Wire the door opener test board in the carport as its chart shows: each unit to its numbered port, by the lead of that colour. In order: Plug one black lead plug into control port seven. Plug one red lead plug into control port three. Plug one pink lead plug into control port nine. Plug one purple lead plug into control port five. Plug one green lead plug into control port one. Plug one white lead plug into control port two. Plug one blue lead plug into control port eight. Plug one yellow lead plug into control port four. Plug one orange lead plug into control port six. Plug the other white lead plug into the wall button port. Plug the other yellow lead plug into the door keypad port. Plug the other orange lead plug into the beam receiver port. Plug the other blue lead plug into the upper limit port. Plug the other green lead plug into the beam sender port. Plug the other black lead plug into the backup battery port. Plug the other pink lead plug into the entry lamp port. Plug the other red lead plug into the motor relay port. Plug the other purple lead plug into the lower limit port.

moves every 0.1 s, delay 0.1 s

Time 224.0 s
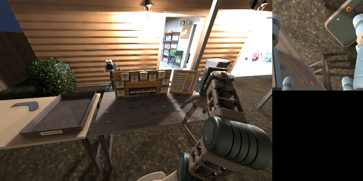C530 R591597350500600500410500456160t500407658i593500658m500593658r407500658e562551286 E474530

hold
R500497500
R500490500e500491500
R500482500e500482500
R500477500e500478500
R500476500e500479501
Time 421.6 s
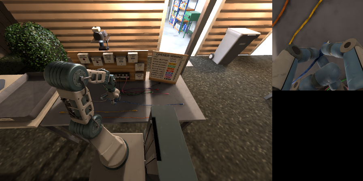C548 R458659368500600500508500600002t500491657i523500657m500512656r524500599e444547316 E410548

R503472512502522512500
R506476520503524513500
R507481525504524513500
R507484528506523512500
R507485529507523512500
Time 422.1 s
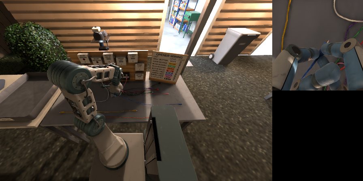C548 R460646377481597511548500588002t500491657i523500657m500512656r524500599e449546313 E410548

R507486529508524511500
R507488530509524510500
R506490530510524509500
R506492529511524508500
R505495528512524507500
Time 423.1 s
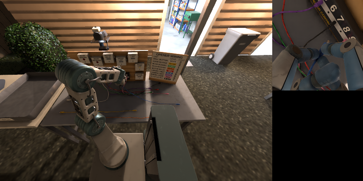C548 R466638411487576563598501519002t500491657i523500657m500512657r524500599e452547316 E410548

R501513528507512500500
R500516524505508499500
R499517521i503500501
R499516518501501500500i505500501
R500514514501501500500i506500501
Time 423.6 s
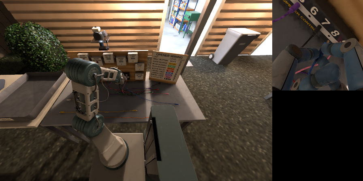C548 R467645424497571571600500504002t500491657i524500657m500512657r524500599e453551326 E410548

R499511510
R499506505i501500500
Ri498500500
hold
hold
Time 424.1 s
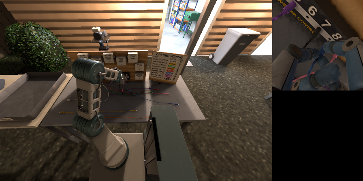C548 R467649428498570571600500503002t500491657i527500658m500512657r524500599e454553332 E410548

hold
R500501503497500500500
R501502507495501500500
R502503510493502499500
R502504511491502499500
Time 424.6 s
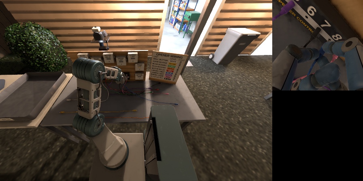C548 R467650430498574568600500502002t500491657i527500658m500512657r524500599e454554333 E410548

R502505508493502500500
R503506505
R503505503
R502504503
R502505503
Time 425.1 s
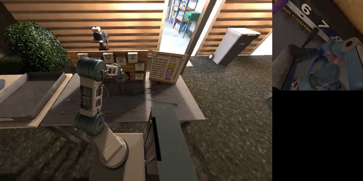C548 R468652433500579562600500500002t500491657i527500658m500512657r524500599e455556338 E410548

R502504502
R501502503
R500501504i497500499
R500500505i495500498
R500500505i493500498
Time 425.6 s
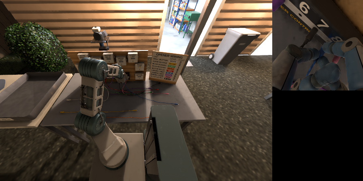C548 R469654435500579562600500500002t500491657i526500658m500513657r524500599e456557340 E410548

Ri492500498
Ri492500497
Ri491500497
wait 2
R499501503
R499501504
R499500505
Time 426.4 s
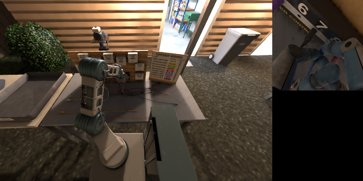C548 R469653435500579562600500500002t500492656i524500658m500513657r524500599e456557341 E410548

R499500506
R499500507
R499500508
R499500508i501500500
R499499508
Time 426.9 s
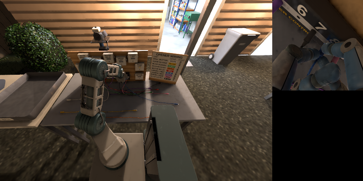C548 R469653436500579561600500500002t500492656i523500658m500513657r524500599e456557341 E410548

R499499509i502500500
hold
R500499506
R500499506
hold
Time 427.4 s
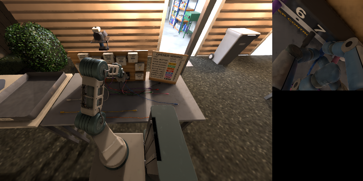C548 R469653437500579561600500500002t500492656i525500657m500513657r524500599e456558342 E410548

hold
R500499504
R500499502
R500499501
R500500499
hold
Ri499500500
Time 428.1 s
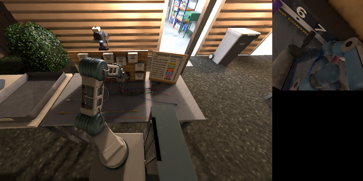C548 R469653436500579562600500500002t500492656i525500657m500513657r524500599e456558341 E410548

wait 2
Rt500491499m500506500
hold
Rt500491499i499500500m500506500
Rt500489502m500505500
Rt500494502m500502500
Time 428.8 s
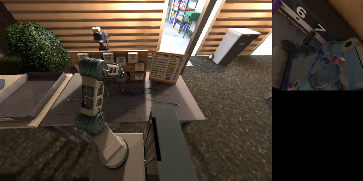C548 R469653436500579562600500500018t500482655i525500658m500519657r524500599e456558341 E410548

Rt500497503
Rt500497503m500499500
Rt500497504
Rt500497503
hold
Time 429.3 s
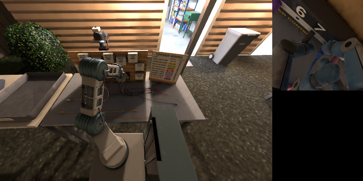C548 R469653436500579562600500500023t500477659i524500658m500519656r524500599e456557341 E410548

Rt500498499
Rt500498497
R499499500t500497497
R500495496t500499496
R500490492
R501481484499501500500t500502500
